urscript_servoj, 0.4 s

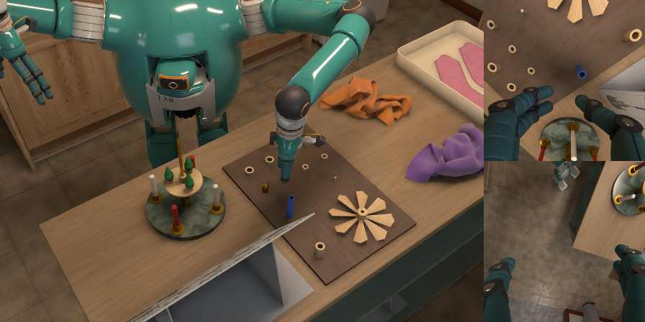R joints 135 96 -81 104 124 -115 -6, 351 -344 370, 0 0 -100, 64 77 0, 126, tips 0 -75 146, 12 74 147, -12 74 147. L joints 117 69 -97 94 -68 84 32, 494 242 159, -6 1 -100, 97 -22 -6, 28, tips 0 23 145, 12 -22 146, -12 -22 147. Torso joints 460. Base. Camera 1303 40 1115, -66 8 -74, 12 99 0
servoj([2.3558, 1.6719, -1.4173, 1.8178, 2.1555, -2.0117, -0.1033]) # right
rq_move(0) # right
set_thumb([0.000, -0.075, 0.146]) # right
set_index([0.012, 0.074, 0.147]) # right
set_middle([-0.012, 0.074, 0.147]) # right
servoj([2.0457, 1.2080, -1.6942, 1.6466, -1.1803, 1.4642, 0.5664]) # left
rq_move(199) # left
set_thumb([0.000, 0.023, 0.145]) # left
set_index([0.012, -0.022, 0.146]) # left
set_middle([-0.012, -0.022, 0.147]) # left
set_torso([0.460])
set_base([0.000, 0.000, 0.0000])

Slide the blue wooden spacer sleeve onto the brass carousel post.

servoj([1.9708, 1.1475, -1.7415, 1.5168, -1.2162, 1.3861, 0.4910]) # left
rq_move(197) # left
set_index([0.012, -0.023, 0.146]) # left
